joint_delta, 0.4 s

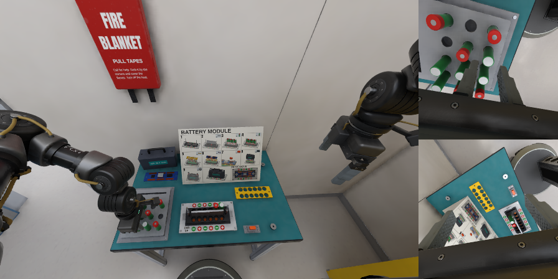R joints 144 54 -126 135 -76 28 -89, 373 -354 375, 0 0 -100, -96 28 0, 110. L joints 89 34 -127 136 -63 -27 97, 320 252 88, 0 0 -100, -100 -2 0, 32. Torso joints 855. Base. Head -2 45. Camera 131 -3 715, 71 -2 -70, -3 -100 0

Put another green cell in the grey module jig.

R500501500500500500500500 L433510529456491471458500 B500500500
